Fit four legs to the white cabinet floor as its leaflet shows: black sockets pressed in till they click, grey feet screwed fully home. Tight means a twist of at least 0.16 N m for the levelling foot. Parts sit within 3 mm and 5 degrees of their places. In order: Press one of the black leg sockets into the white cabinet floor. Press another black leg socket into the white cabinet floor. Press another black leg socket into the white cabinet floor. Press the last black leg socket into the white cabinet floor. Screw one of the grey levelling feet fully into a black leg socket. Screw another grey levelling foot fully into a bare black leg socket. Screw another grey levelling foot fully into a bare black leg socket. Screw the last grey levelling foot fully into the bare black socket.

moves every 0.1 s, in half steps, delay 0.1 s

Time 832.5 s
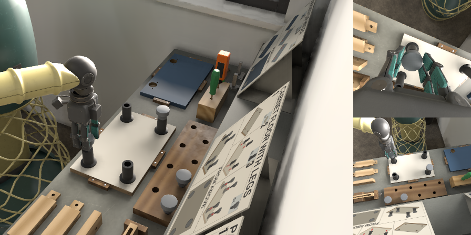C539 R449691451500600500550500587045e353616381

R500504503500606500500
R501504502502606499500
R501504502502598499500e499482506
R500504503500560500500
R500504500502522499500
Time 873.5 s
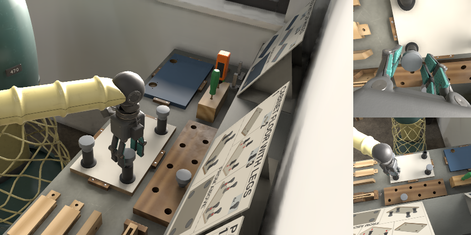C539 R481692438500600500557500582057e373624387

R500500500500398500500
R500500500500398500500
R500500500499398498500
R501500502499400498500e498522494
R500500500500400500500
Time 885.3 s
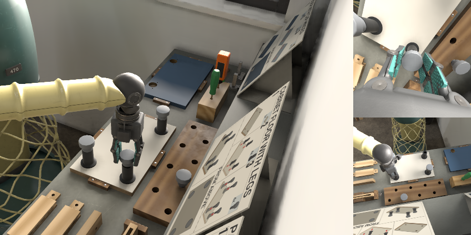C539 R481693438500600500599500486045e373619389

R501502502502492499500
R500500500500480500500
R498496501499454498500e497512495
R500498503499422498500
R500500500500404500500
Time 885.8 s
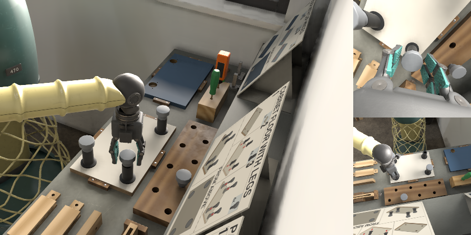C539 R481693438500600500599500513057e373621388

R502500499500400500500e501522494
R500500500500400500500
R500498500500400500500
R500500500498400501500e502518496
R500500500498400501500
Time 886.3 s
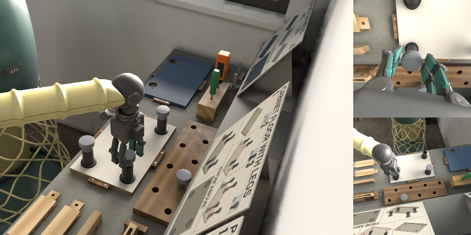C539 R481693438500600500547500588057e373626387

R500500500500400500500
R498500501500400500500e500516497
R500500503500398500500
R501500502500398500500
R502500499499400498500e500514497
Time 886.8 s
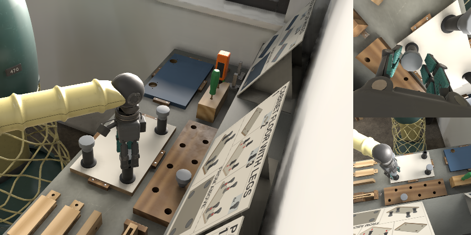C539 R481693438500600500454500589057e373630386

R500500500499398498500
R500500500500400500500
R500500500498400501500e500518497
R501500502498398501500
R501500502500398500500
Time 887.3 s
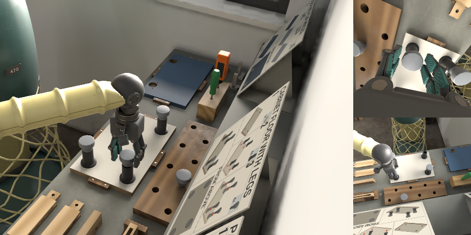C539 R481693438500600500401500514057e373634385

R501498502500398500500
R498500501500400500500e502512499
R498500501500400500500
R500500500497398500500
R500498500497400500500e502514499
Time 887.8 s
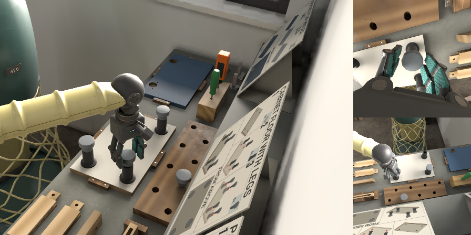C539 R481693438500600500432500426057e373636385

R500498503500398500500
R500502500500398500500
R500500500500412500500
R501500502500438500500
R501500502500468500460
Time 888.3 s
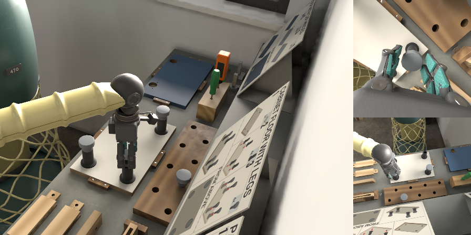C539 R481693438500600501515501401057e374639385

R500502500498500501460
R500500500500536500460e500502500
R500500500500570500490
R500500500500592500490
R501500502500598500490e501492502
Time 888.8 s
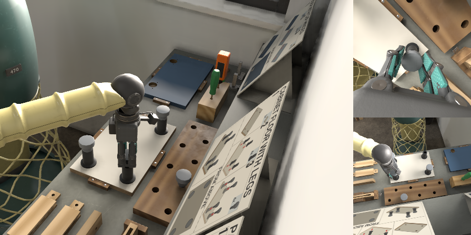C539 R481693438500600500486500401045e374638385

R501500502500600500500
R500500500500600500500e501492502
R498500501500600500500
R498500501500598500500
R500500503500598500500e501494502
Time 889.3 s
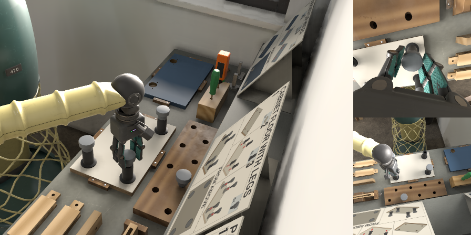C539 R481693438500600500411500454045e373635385

R501500502500600500500
R501500502502600499500
R500500500502598499500e497492500
R500500500502600499500
R501500502502600499500
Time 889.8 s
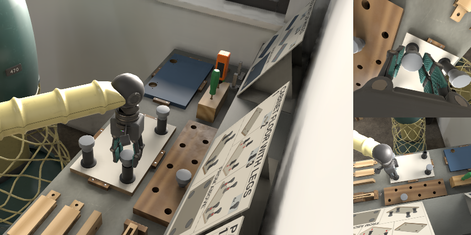C539 R481694438500600499411500545045e373632385

R500500503502598499500e498492501
R500500503502598499500
R501500502502600499500
R501500502502600499500e498490501
R501500502502598499500
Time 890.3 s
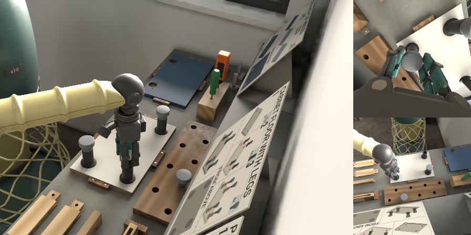C539 R481694438500600499484501599045e373629386

R501500502502600499500
R501500502502600499500
R501500502502598499500e497494500
R501502502502598499500
R500502500502600499500
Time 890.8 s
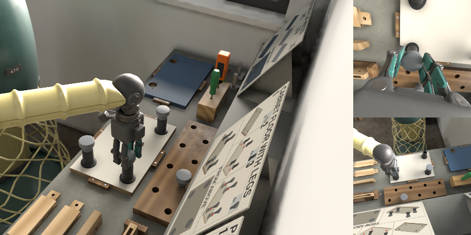C539 R481694438500600499571501571045e373625387

R501502502502600499500
R501502502502602499500e497486502
R501502502502592499500
R501500502502554499500
R501500502502518499500
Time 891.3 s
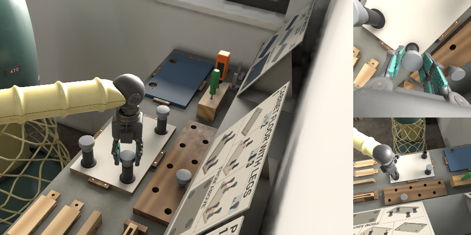C539 R481694438499600500599500490045e373620388

hold
hold
R501500502500488497511
R501498502500472497500
R501498502500442500500
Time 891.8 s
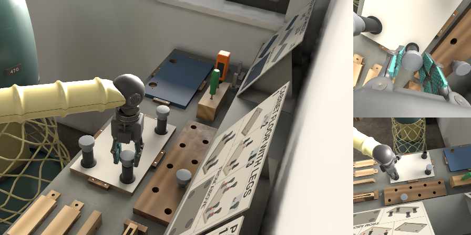C539 R481694438500600500600500493050e373621388

R500500500500412500500e497522492
R500500500500400500500
R499500498500398500500
R500498500499398498500e498520494
R500500503499398498500
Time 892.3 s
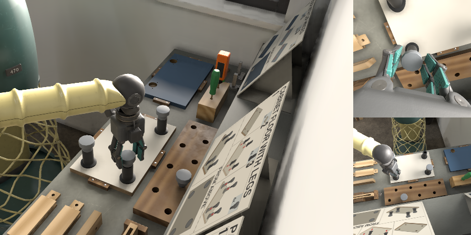C539 R481693438500600500572500570056e373626387

R498502501500398500500
R500500500500400500500
R500500500500398500500e503518498
R500500500498398501500
R500500500498400501500
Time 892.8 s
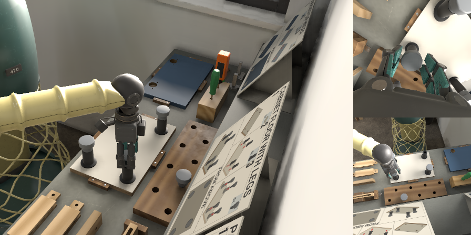C539 R481694438500600500483500599056e373630386

R501498502500400500500e500516497
R501498502500400500500
R500500500500398500500
R500500500500398500500
R498500501499400498500e500516497
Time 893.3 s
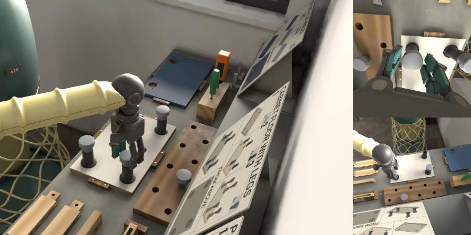C539 R481694438500600500409500542056e373633385

R500500500499400498500
R500500500500400500500
R501500502498398501500e502514499
R501500502498400501500
R501500502498398501500
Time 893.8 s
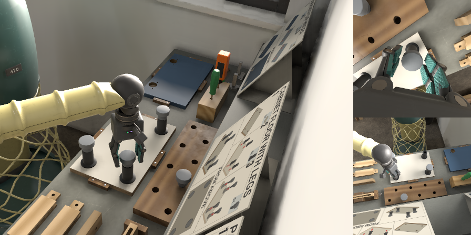C539 R481694438500600500413500450056e374637385

R500498500500398500500
R498500501500400500500e502514499
R500500500499400498500
R501502502499400498500
R501498502500422500500
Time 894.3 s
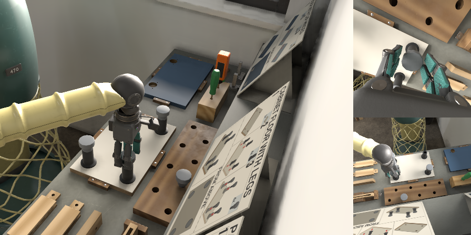C539 R481694438500600500492500400056e373639384

R500498503500448500460
R500500500500482500460
R500502500500514500460e499508498
R500502500500550500460
R500502500500582500490
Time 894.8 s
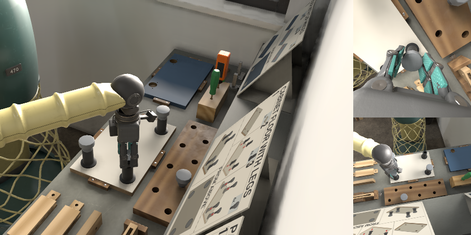C539 R481694438500600500513500401045e374640384

R500502500500596500490
R500502500500600500490e501494502
R500502500501600502500
R500504503501598502500
R500504503500598500500e501494502
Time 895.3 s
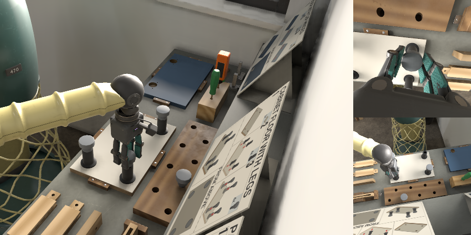C539 R481694438500600500430500429045e373636385

R500506503500600500500
R500506500503598500500
R501506502503598500500e500496500
R500508503500600500500
R500508503500598500500
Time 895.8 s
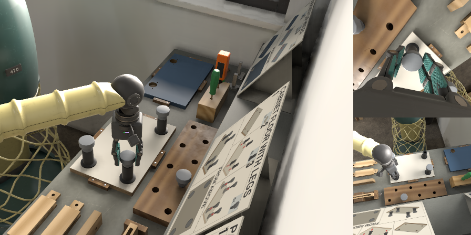C539 R481694438500600500401500515045e373634385

R500508503503600500500e501496502
R501510502503598500500
R501510502502598499500e501496502
R501512502500600500500e500500500
R501512502503602500500
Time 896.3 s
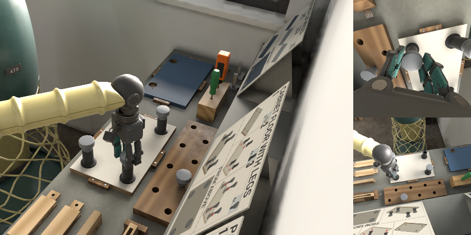C539 R481694438501600499454501589045e373631386

R501512502503602500500
R501514502503602500500
R501514502503604500500e501494502
R501516502503604500500e500500500
R501516502503604500500e501496502
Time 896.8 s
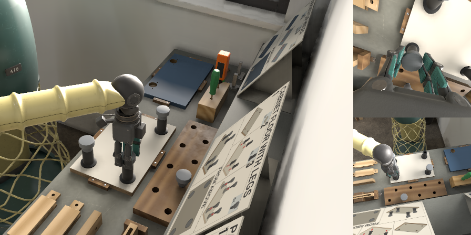C539 R481694438500600499548501587045e373627386

R501518502502604499500e498494501
R501518502502604499500e498494501
R501518502503602500500e498492501
R500520500503602500500e498492501
R500520500502590499500e497496500
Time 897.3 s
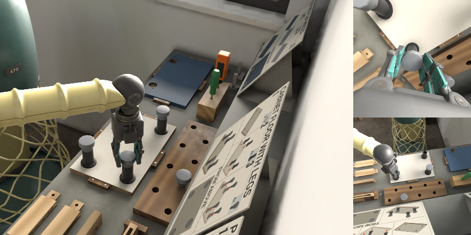C539 R481694438500600499600500509045e373623388

R500520500502572499500
R500520500502552499500
R501520502502534499500
R501520502500516500500
R500520500501506502500
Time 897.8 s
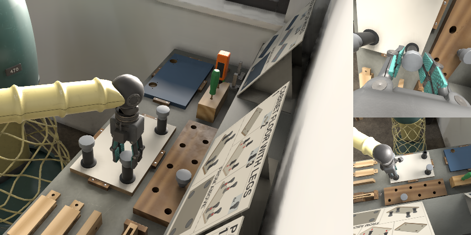C539 R481694438501600500591499459045e373621388

hold
hold
R500512500
R500506500500500500520
R500504500
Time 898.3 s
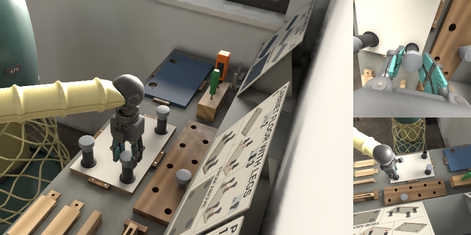C539 R481695438500600500590500457050e373621388

hold
hold
R500498503500496500500
R501490502500474500500
R500480500500448500500
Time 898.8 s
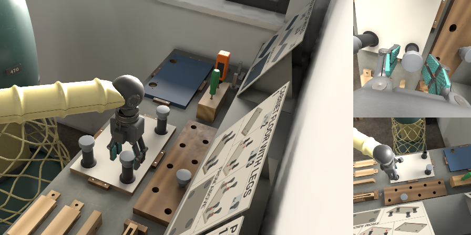C539 R481694438500600500594500465065e373620388

R500466500500422500500e498506497
R500460500500406500500e498506497
R504470499500402500500e504510499
R512482499498402501500
R522492499498404501500
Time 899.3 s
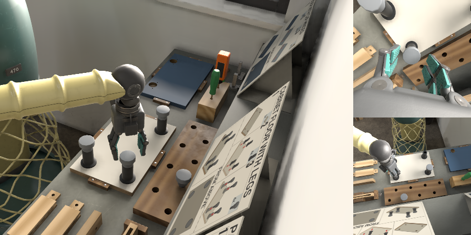C539 R482686438500600500588500547065e373622388

R528496497500402500500
R529500496500402500500e522522506
R529500496499404498500e522524506
R529502496499404498500e523522508
R529502499500402500500
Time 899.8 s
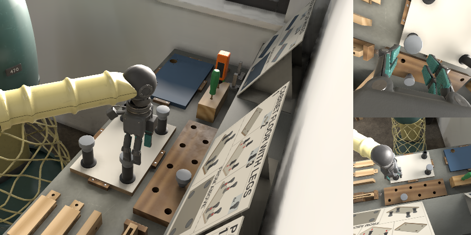C539 R490686436500600500516500599065e379627390

R529504496500402500500
R529504496499404498500
R528502497499402498500
R528504497499402498500e523518511
R529506496499404498500e523522511
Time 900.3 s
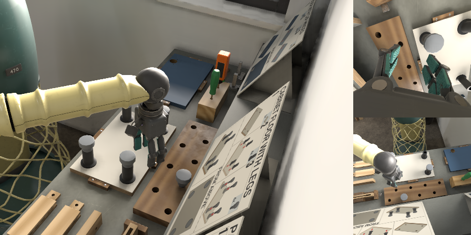C539 R498687436500600500430500571065e386631393

R529508496497404500500e521518512
R528504497497402500500
R528504497500404500500
R528508497500404500500
R528510497499404498500
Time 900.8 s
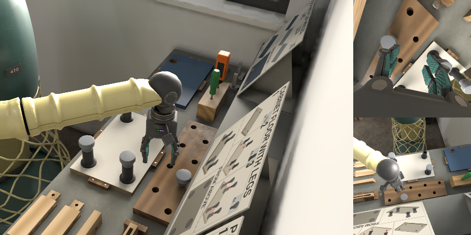C539 R506689434500600501401500487065e392635397

R528508497499402498500
R528506497499402498500e523514515
R528508497497404500500e520518515
R528512495497418500500
R528512497500436500500
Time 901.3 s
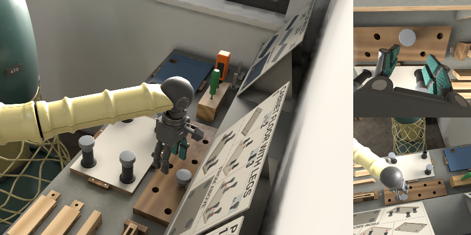C539 R514691433500600500447500415065e398639401

R528510497500464500500
R528512497
R526516499
R525516497
R520516498
